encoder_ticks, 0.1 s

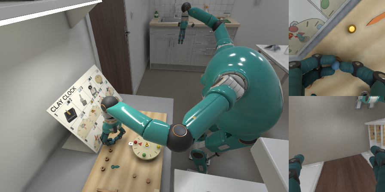R joints 7 107 47 96 -70 114 112, 386 -471 263, 0 0 -100, 0 100 0, 126, tips 0 -75 146, 12 74 147, -12 74 147. L joints 62 82 -30 86 -101 92 -108, 528 488 23, 5 8 -100, -57 -82 -9, 6, tips 0 12 129, 12 -10 130, -12 -10 131. Torso joints 385. Base. Camera 208 841 645, 30 -73 -61, -93 -36 -3
2131,3264,2584,3143,1247,3346,3320,126,0,-75,146,12,74,147,-12,74,147,2749,2985,1711,3021,902,3091,814,6,0,12,129,12,-10,130,-12,-10,131,385,0,0,2048

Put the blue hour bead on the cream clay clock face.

2131,3265,2584,3142,1247,3346,3320,126,0,-75,146,12,74,147,-12,74,147,2753,2987,1712,3020,904,3095,811,2,0,11,128,12,-8,129,-12,-9,130,385,0,0,2048
